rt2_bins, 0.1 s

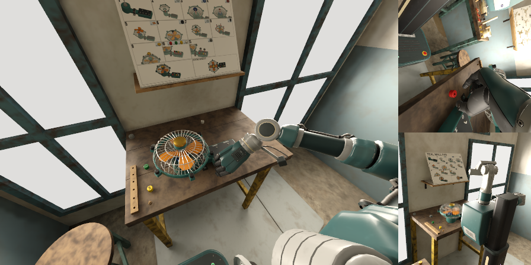R 320 -216 46, 43 20 -88, -42 91 0, 20, tips 15 22 124, 15 71 126, 6 44 75, -10 40 66, -21 39 60. Base. Head -21 43. Camera 68 -34 498, 71 -26 -66, -36 -93 -2

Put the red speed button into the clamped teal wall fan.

0 128 128 126 128 128 129 201 128 128 128 128 128 128 128 128 128 128 128 128 128 128 128 128 128 128 128 128
